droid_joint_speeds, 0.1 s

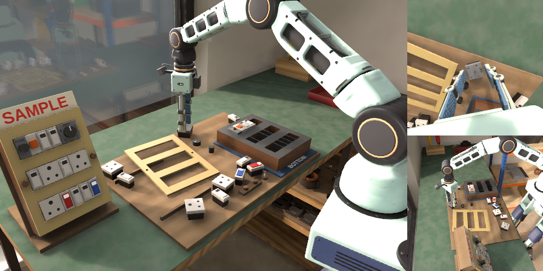R joints 19 57 3 61 -3 62 -39, 646 -191 63, -1 0 -100, 39 -92 -1, 54. Torso joints 385. Base. Camera -5 668 611, 48 -73 -49, -83 -56 2

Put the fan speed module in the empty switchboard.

[0.00, 0.03, 0.00, -0.04, 0.00, 0.01, 0.00, 0.61, 0.000, 0.000, 0.000, 0.00]
